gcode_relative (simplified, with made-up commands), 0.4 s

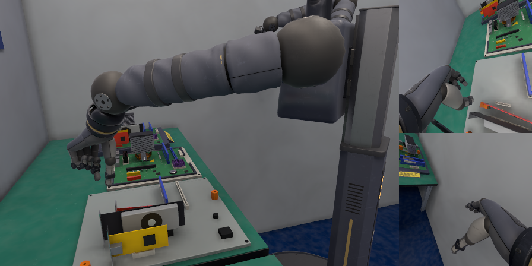R 461 -353 293, 0 0 -100, 100 0 0, 96, tips 15 -12 123, 21 106 124, 4 106 125, -13 107 122, -28 104 102. L 309 612 128, 1 0 -100, -100 5 -1, 17, tips 15 -24 125, 15 -69 125, 6 -44 75, -10 -40 66, -21 -39 60. Base. Camera -202 921 388, 59 -76 -29, -80 -60 -3

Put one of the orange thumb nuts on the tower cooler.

T2 G91 G1 X-57.6 Y75.3 Z-17.4 A0.0 B0.0 C7.9 S17.3
